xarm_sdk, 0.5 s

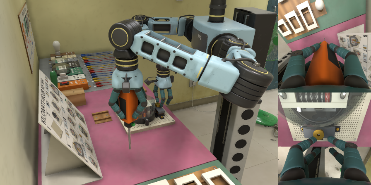R 259 -13 65, 0 0 -100, 28 -96 0, 24, tips 18 -26 132, 19 15 130, -19 20 131, -19 -20 131. L 433 390 260, 0 0 -100, 100 -9 0, 19, tips 19 17 130, 19 -18 130, -19 -17 130, -19 17 130. Base. Camera 447 972 612, -7 -89 -45, -100 8 -1
right.set_servo_cartesian([259.5, -12.9, 64.8, -179.8, 0.1, 16.3])
right.set_gripper_position(185)
right.move_thumb(17.7, -25.8, 132.2)
right.move_index(18.6, 14.7, 129.7)
right.move_middle(-18.6, 20.0, 130.9)
right.move_ring(-18.6, -19.8, 131.1)
left.set_servo_cartesian([433.4, 389.8, 260.4, 179.9, -0.1, 85.1])
left.set_gripper_position(146)
left.move_thumb(19.0, 17.4, 130.3)
left.move_index(18.6, -18.0, 130.2)
left.move_middle(-18.6, -16.8, 130.4)
left.move_ring(-18.6, 16.7, 130.4)
base.move(0.0, 0.0, 0.0)

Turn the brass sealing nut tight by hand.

right.set_servo_cartesian([279.8, 3.6, 63.7, -180.0, -0.1, 15.9])
right.set_gripper_position(138)
right.move_thumb(19.4, -13.6, 129.2)
right.move_index(18.6, 20.1, 131.1)
right.move_middle(-18.6, 20.4, 131.0)
right.move_ring(-18.6, -20.1, 131.2)
left.set_servo_cartesian([435.8, 389.2, 260.6, 179.9, -0.2, 85.1])
left.set_gripper_position(35)
left.move_thumb(17.5, -9.9, 115.9)
left.move_index(22.6, 25.0, 97.2)
left.move_middle(-14.6, 25.2, 98.4)
left.move_ring(-14.6, -26.3, 97.4)
base.move(0.0, -0.2, 0.0)
